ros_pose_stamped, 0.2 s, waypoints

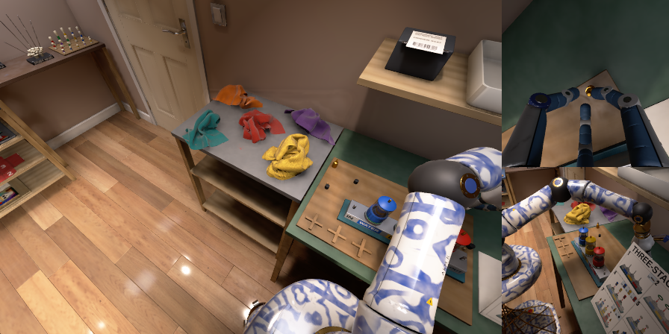R 666 -217 80, 29 -1 -96, -87 -42 -26, 22, tips 0 -19 146, 17 9 146, -16 9 146. Base. Camera 4 192 682, 53 34 -78, 54 -84 0
pose: {position: {x: 0.6662, y: -0.2167, z: 0.0799}, orientation: {x: -0.834, y: 0.531, z: -0.125, w: 0.076}}
gripper: {position: 0.0216}
thumb: {thumb_x: 0.0000, thumb_y: -0.0189, thumb_z: 0.1463}
index: {index_x: 0.0165, index_y: 0.0095, index_z: 0.1465}
middle: {middle_x: -0.0159, middle_y: 0.0094, middle_z: 0.1464}
base: {forward: 0.0000, left: 0.0000, turn_left: 0.000}

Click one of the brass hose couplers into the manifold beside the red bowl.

pose: {position: {x: 0.6662, y: -0.2167, z: 0.0649}, orientation: {x: -0.841, y: 0.536, z: -0.062, w: 0.038}}
gripper: {position: 0.0219}
thumb: {thumb_x: 0.0000, thumb_y: -0.0190, thumb_z: 0.1463}
index: {index_x: 0.0163, index_y: 0.0100, index_z: 0.1467}
middle: {middle_x: -0.0162, middle_y: 0.0097, middle_z: 0.1465}
base: {forward: 0.0002, left: 0.0004, turn_left: 0.001}
